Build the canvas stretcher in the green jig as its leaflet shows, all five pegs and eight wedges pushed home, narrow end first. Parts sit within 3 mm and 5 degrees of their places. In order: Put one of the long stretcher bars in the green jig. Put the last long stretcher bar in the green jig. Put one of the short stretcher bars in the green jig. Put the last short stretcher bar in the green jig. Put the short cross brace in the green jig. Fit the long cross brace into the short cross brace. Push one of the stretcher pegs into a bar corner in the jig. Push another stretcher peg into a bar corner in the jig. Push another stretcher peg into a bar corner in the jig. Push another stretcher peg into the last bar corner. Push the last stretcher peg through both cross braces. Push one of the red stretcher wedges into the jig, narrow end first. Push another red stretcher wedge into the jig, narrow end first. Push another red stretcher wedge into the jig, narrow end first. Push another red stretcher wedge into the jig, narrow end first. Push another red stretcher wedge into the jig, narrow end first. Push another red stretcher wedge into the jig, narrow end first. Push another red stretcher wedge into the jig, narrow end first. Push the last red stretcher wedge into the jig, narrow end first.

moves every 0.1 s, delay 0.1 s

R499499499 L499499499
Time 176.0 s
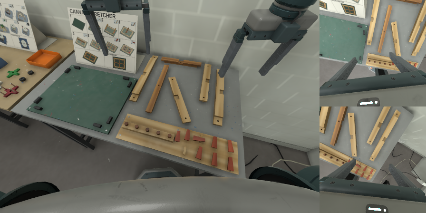C557 R567575332500600500600500506128e644521299 L472566347500600500600500506128e392512322 E497557

B501502500
B502508499
B505516498
B508525497
B510533497
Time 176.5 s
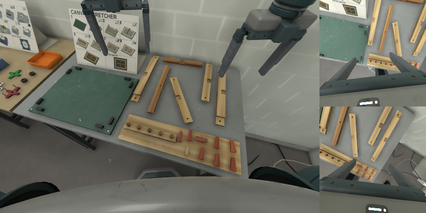C557 R567575332500600500600501506128e644521300 L472566348499600500600501506128e392512322 E497557

B512540496
B514546496
L500499498 B516552495
B517557494
B519561494
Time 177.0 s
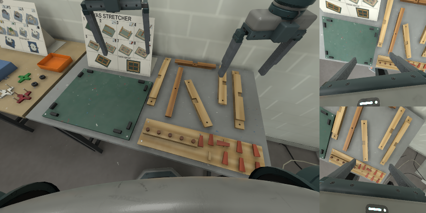C557 R567575332500600500600500506128e647521299 L472566348500600500600500506128e394512321 E497557

B520564494
B521566493
B521568493
B521568493
B520566493
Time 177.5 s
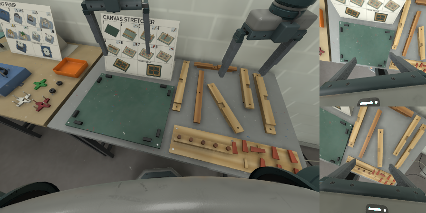C557 R567575332500600500600500506128e648521299 L472566347500600500600500506128e396512321 E497557

B519564494
B519561494
B518558494
B516553495
B514547496
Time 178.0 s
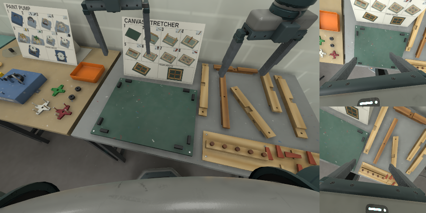C557 R568575332500600500600500506128e648521299 L473566347500600500600500506128e396512321 E497557

B513540496
B510533496
B508525497
B505517498
B503509499
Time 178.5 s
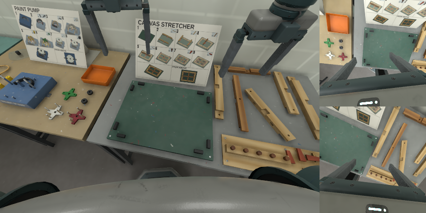C557 R568575332500600500600500506128e646521299 L473566347500600500600500506128e394512322 E497557

hold
hold
hold
hold
hold
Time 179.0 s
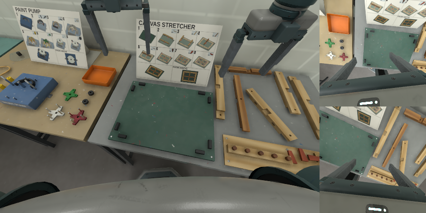C557 R567575332500600500600500506128e644521299 L472566347500600500600500506128e392512322 E497557

E498499
E481491
E454477
E429465
E421461
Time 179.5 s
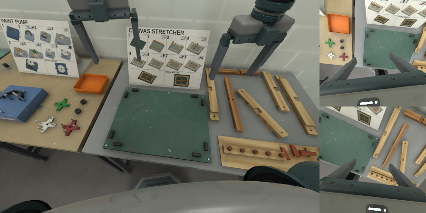C554 R556576338500600500599500517128e637522314 L460567343500600500599500517128e383513310 E490554

E436468
hold
hold
hold
hold
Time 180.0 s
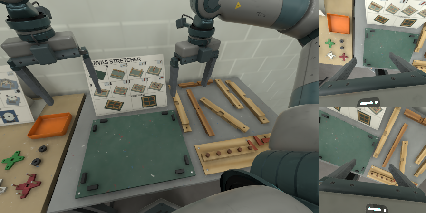C546 R527579347500600500591500542128e611525345 L433569327500600500591500542128e367516275 E475546

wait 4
R499500497499501501500
R497501495497501502500
R494502492495503503500
R491504489493504505500
R488504485491506507500
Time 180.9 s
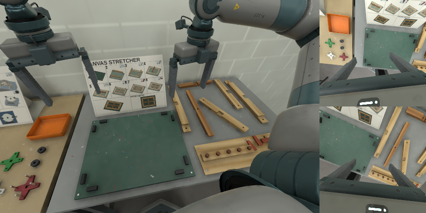C546 R526579346498600497591503541128e611525345 L433569327500600500591500542128e367516275 E475546

R485505483488507509500e506508498
R482504480485509510500e507509498
R480502480483511512500e508511497
R476499479481513513500e510514497
R474496480479515514500e511515496
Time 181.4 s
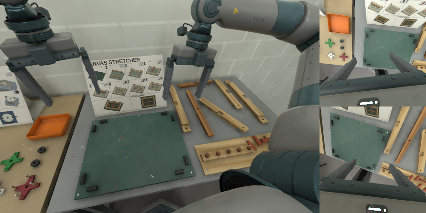C546 R520581340484597480594521528128e614529344 L433569327500600500591500542128e367516275 E475546

R471493482477518515500e512517495
R468488486474521516500e515517493
R466483492473524517500
R466478500471526518500
R467474510469529518500
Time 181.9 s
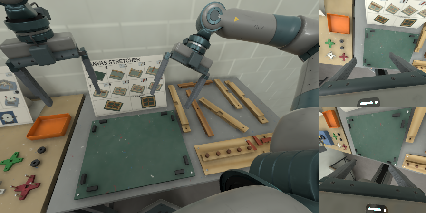C546 R507578333455578457589545490128e619536342 L433569327500600500591500542128e367516275 E475546

R469471523467532518500e519520487
R473470536465535517500e518517486
R479472552464538517500
R488476567463541516500
R500484582462544515500
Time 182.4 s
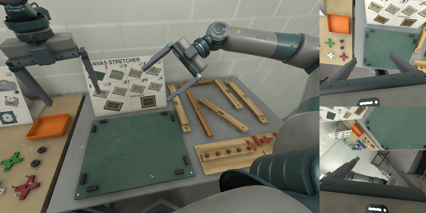C546 R494567344418539459556544430128e627544336 L433569327500600500591500542128e367516274 E475546

R514494594461546513500e520517479
R530507603459548512500e519514478
R547522608459550511500e520513476
R566539609458552510500e520513475
R586552606459553509500e520512473
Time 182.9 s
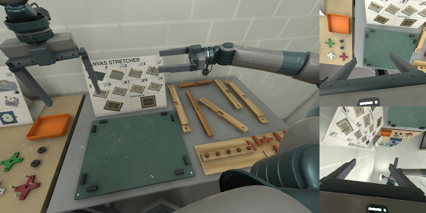C546 R501566385401511509490495401128e636551327 L433569327500600500591500542128e367516274 E475546

R601557596461552509500e518509474
R609553582466550508500
R612549565469546507500
R613549549471543506500
R615552534470542506500
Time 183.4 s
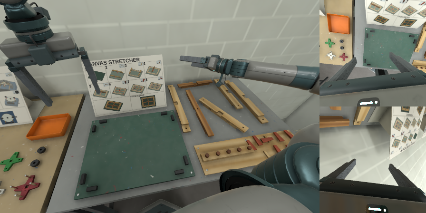C546 R542588425429521568435443450128e643555315 L432569327500600500591500542128e367516274 E475546

R615554522468542507500
R609550518467544512500
R596539518467546518500
R580528518470548522500
R565521513472549524500
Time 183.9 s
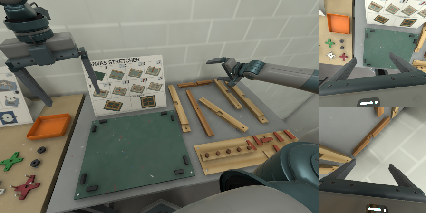C546 R590610437473551582437426526128e647555309 L432569327500600500591500542128e367516275 E475546

R555517505474549525500
R546515497476548524500
R540513490478547523500
R537510485479546521500
R538507481481545519500
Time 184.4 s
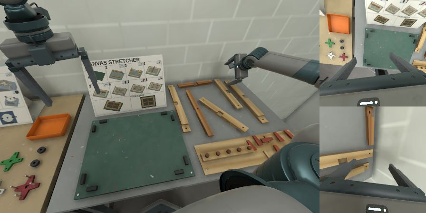C546 R614620439502577563504436577128e642555317 L432569327500600500591500542128e367516274 E475546

R536504478482543517500
R532502475484540515500
R526500474484538514500
R520499473485535512500
R514498473486532511500
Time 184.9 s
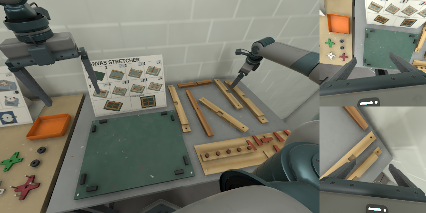C546 R629623430511593535566467567128e639554323 L432569327500600500591500542128e367516274 E475546

R509498474487529510500e491504512 Le501501502
R507497476488526509500
R504496477489522508500
R502495480490519507500
R500495482491516506500
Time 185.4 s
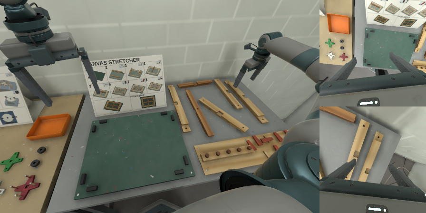C546 R634622420506599512593490537128e636555326 L432569327500600500591500542128e367516274 E475546

R499495486493513505500
R499496488494510503500
R499497491496507502500
hold
R499498497
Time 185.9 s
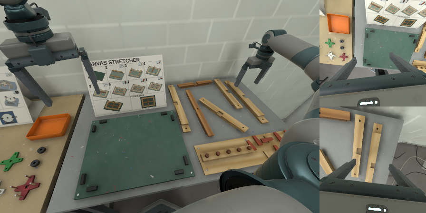C546 R634621414500600501598499519128e635555328 L432569327500600500591500542128e367516274 E475546

R499498498
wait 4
R500498498
R500497497
hold
hold
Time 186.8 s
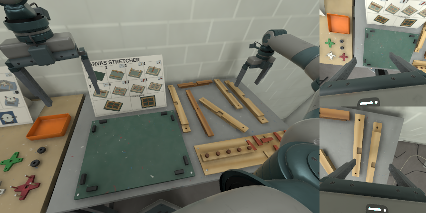C546 R634621414500600500598500518128e635555328 L432569327500600500591500542128e367516274 E475546

R499498498
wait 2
R499500499500500500460 L498499496
R499508499 L490499486500499500500
R499518499500500500460 L480499473500497500500
R499526498500500500463 L468499460500496500500
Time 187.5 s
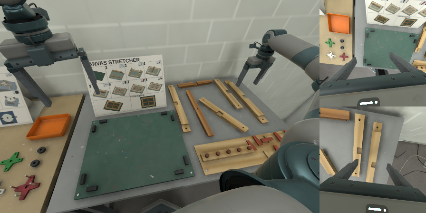C546 R634621414500600500598500518095e635555328 L431569326500600500591500542128e366516273 E475546

R499529498500500501470 L461499450500495500500e466504452
R499526498 L457499445500494500500
R500521498 L457499444500494500500
R500512499 L457499444500494500500
R500505499 L457500444499495500500e472512437
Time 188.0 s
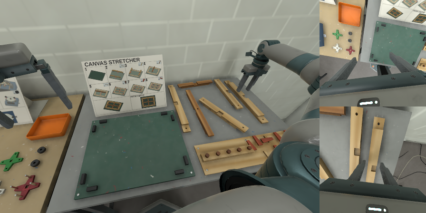C546 R634633413499600500598501517056e634558328 L416569306500600501587500549128e352518252 E475546

L456500444499494500500
L456499444499494500500
L456499444499494500500
L456499444499495500500
L456500444499495500500e491523430
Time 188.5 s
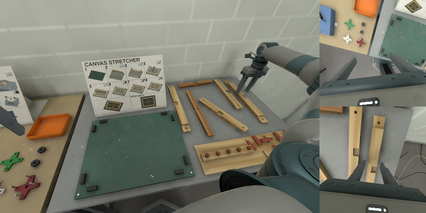C546 R634635414499600500598501518056e634558329 L397569283500600501582499557128e341525223 E475546

L456499444499494500500e495524430
L456500444499494500500e500525431
L458499446499494500500
L464500453499495500500
L472499463
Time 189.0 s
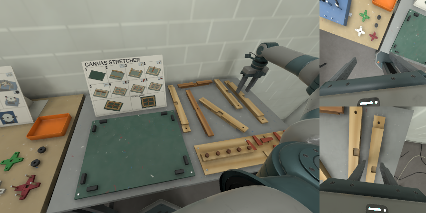C546 R634635414499600500598501518056e634559329 L379569260501600501577499563128e339536192 E475546

L482500478499498501500
L491500489
hold
hold
L500499499500500500500
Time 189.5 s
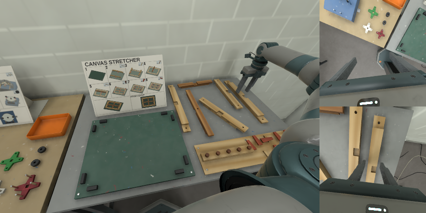C546 R634634414499600500598501518056e634559329 L371569250500600500575500566128e340542182 E475546

hold
hold
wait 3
R499506499
R499514499500500499500
R499521499
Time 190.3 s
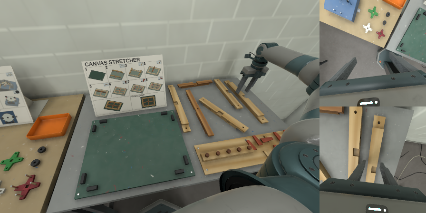C546 R634636414499600500598501518056e634559329 L371569251500600500575500566128e340542182 E475546

R500521499
R500515499
hold
hold
hold
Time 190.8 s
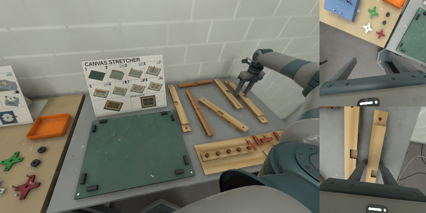C546 R634643414500600500598500518056e633561330 L371569250500600500575500566128e340542182 E475546

R500498499500500500460
R500498499500500500460
R500499499500500500460
hold
R500499499500500500460
R500499499500500500490
R500499499500500500490
R500499499500500500490
hold
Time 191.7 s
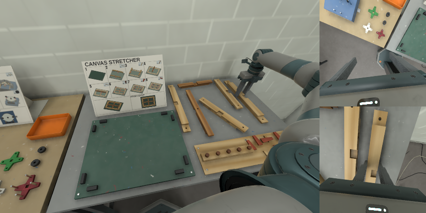C546 R634643414500600500598500518039e633561330 L371569250500600500575500566128e340542182 E475546

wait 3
R500483499
R499468498
R493458495500499500500
R485460489500496500500
R470472479500492500500
R456485471500489500500
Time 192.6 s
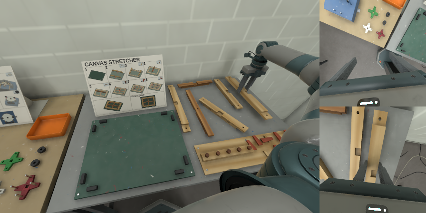C546 R632632413500600500598500519039e635558328 L371569250500600500575500566128e340541182 E475546

R447494465500487501500
R443497462499486501500
R442498461499485501500
R442499461499485501500
R442499461499485501500
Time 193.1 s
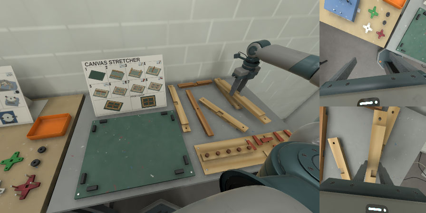C546 R611628399501600501593499537039e641556320 L371569251500600500575500566128e340541182 E475546

R442499461499485501500
R441499461499485501500
R442499462499485501500
R442499462499485501500e493501513
R442499462499485501500e489501517
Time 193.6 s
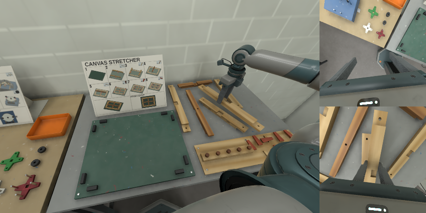C546 R586628383501600501582499557039e642556319 L371569251500600500575500566128e340541182 E475546

R442499462499485500500
R442500461499485500500
R442499461499485500500
R442499461499485501500
R442499462499485501500
